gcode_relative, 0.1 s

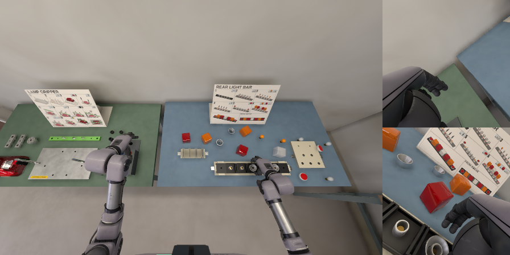R 321 -399 57, 0 0 -100, 100 0 0, 56, tips 15 11 124, 24 82 125, 5 82 125, -11 40 66, -27 38 59. L 400 309 231, 0 0 -100, -100 0 0, 96, tips 15 12 123, 26 -105 124, 5 -106 125, -16 -106 122, -40 -102 103. Base. Head 0 66. Camera 220 0 892, 41 0 -91, 0 -100 0

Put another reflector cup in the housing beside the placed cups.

T1 G91 G1 X14.4 Y5.4 Z9.1 A0.0 B-0.1 C1.0 S56.0
